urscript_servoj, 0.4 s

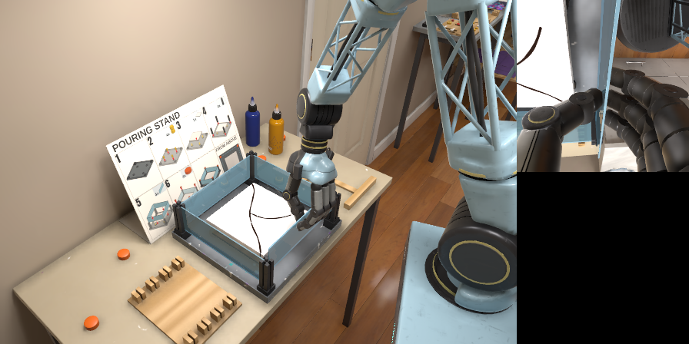R joints 15 16 -18 138 29 40 143, 413 -135 149, -2 28 -96, -94 31 11, 0, tips 0 -11 176, 30 9 178, 0 9 178, -30 10 178. Torso joints 551. Base. Camera 251 622 897, 27 -73 -62, -94 -35 0
servoj([0.2553, 0.2855, -0.3057, 2.4122, 0.4982, 0.6948, 2.4905])
rq_move(255)
set_thumb([0.000, -0.011, 0.176])
set_index([0.030, 0.009, 0.178])
set_middle([0.000, 0.009, 0.178])
set_ring([-0.030, 0.010, 0.178])
set_torso([0.551])
set_base([0.000, 0.000, 0.0000])

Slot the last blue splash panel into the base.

servoj([0.2887, 0.3677, -0.2734, 2.4248, 0.5845, 0.6175, 2.4034])
set_thumb([0.000, 0.015, 0.161])
set_index([0.030, -0.004, 0.172])
set_middle([0.000, -0.005, 0.172])
set_ring([-0.030, -0.004, 0.172])
set_base([0.000, 0.000, -0.0001])
